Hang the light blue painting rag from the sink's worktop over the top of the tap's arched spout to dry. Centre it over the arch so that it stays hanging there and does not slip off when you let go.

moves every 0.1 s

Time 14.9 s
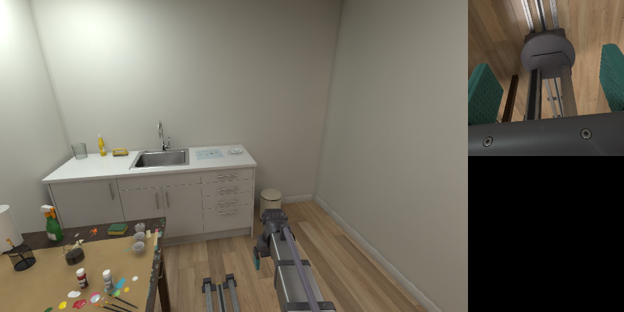C519 R534655405500600500598500521094e535607380 E489520

hold
B501500500
B504500500
B508500500
B512500500
B516500500
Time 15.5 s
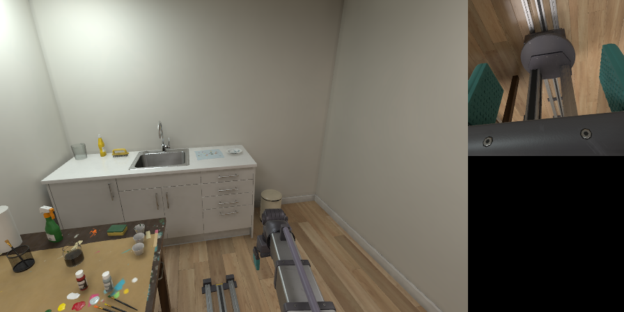C519 R534655405500600500598500521094e535607380 E489520

B520500500
B524500500
B527500500
B531500500
B535500500
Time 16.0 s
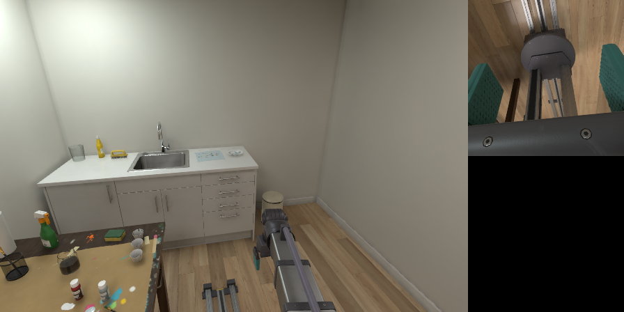C519 R534655405500600500598500521094e535607380 E489520

B539500500
B543500500
B545500500
B548501500
B552501500
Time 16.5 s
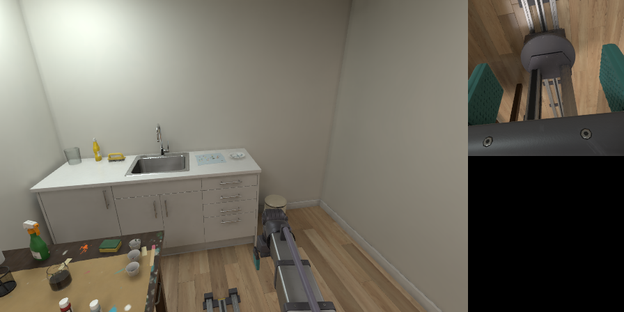C519 R534655405500600500598500521094e535607380 E489520

B555500499
B557500499
B560500500
B563500500
B565500500
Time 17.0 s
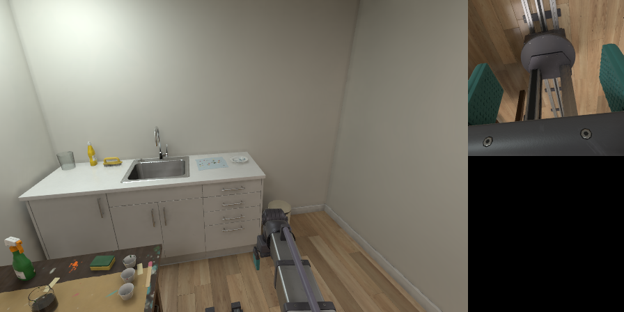C519 R534655405500600500598500521094e535607380 E489520

B567500500
B570501500
B572501500
B574500500
B574500500
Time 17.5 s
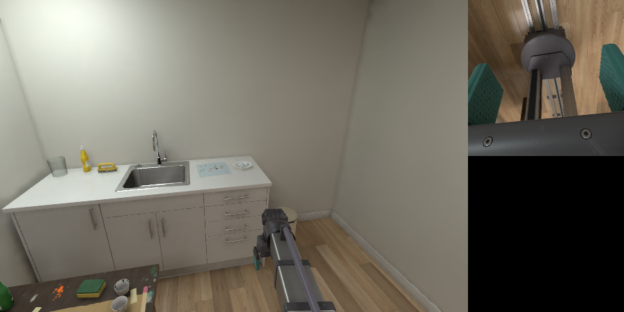C519 R534655405500600500598500521094e535607380 E489520

B575500500
B577500500
B579501500
B578501499
B580500499
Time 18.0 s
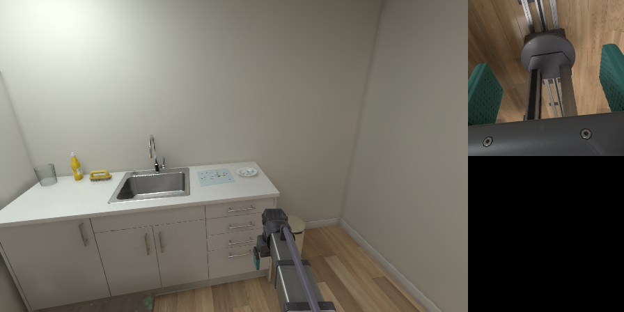C519 R534655405500600500598500521094e535607380 E489520

B579500500
B579500500
B579500500
B580501500
B579501500
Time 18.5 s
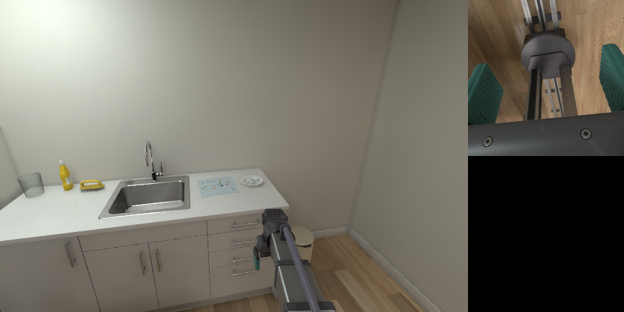C519 R534656405500600500598500521094e535607380 E489520

B578500500
B576500500
B575501500
B574501499
B573500499
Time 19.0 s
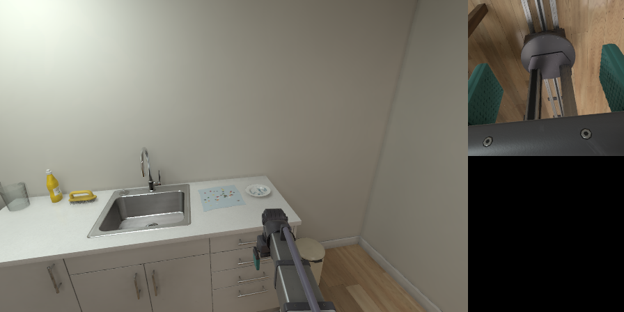C519 R534655405500600500598500521094e535607380 E489520

B572500500
B569501500
B567501500
B566500500
B562500500
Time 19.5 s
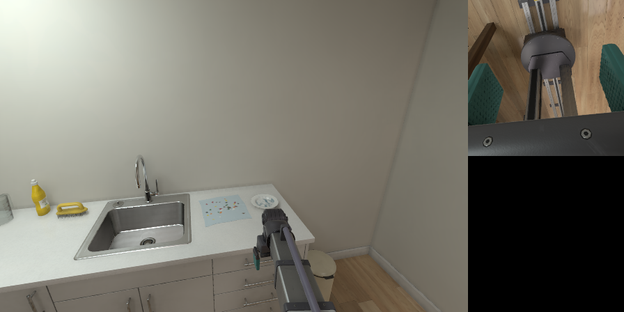C519 R534655405500600500598500521094e535607380 E489520

B559501500
B557501500
B554500500
B552500500
B548500500
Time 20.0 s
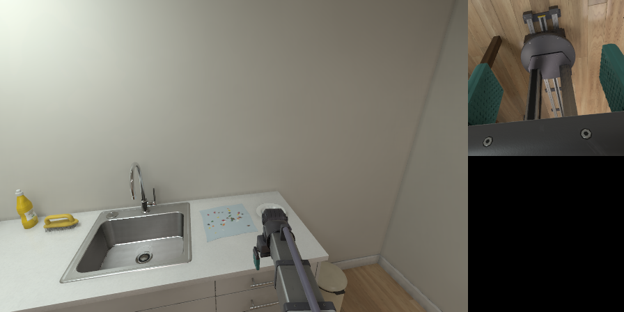C519 R534656405500600500598500521094e535607379 E489520

B545500500
B541501499
B539501499
B535500500
B520500500
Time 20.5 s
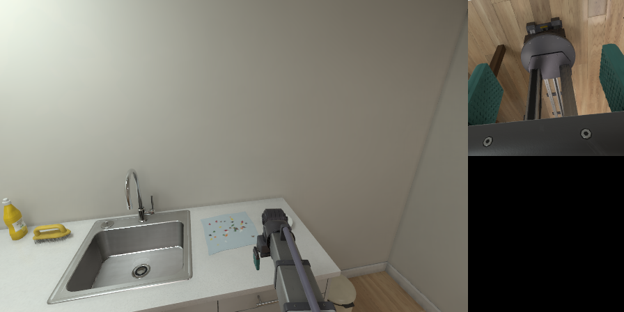C519 R534655405500600500598500521094e535607380 E489520

hold
hold
hold
hold
hold
